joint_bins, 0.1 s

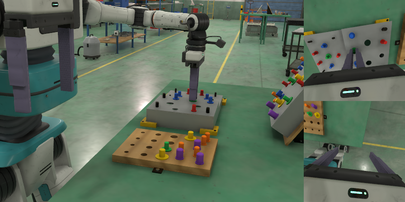R joints 119 78 -89 132 115 -107 58, 287 -310 244, 0 0 -100, 0 -100 0, 128. L joints 74 67 -76 102 -96 91 -145, 444 364 75, 0 0 -100, 0 -100 0, 11. Torso joints 389. Base. Camera 618 -824 413, -25 92 -29, 96 27 3

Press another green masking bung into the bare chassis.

128 129 128 128 128 128 128 255 129 128 129 129 129 130 128 46 128 128 128 128
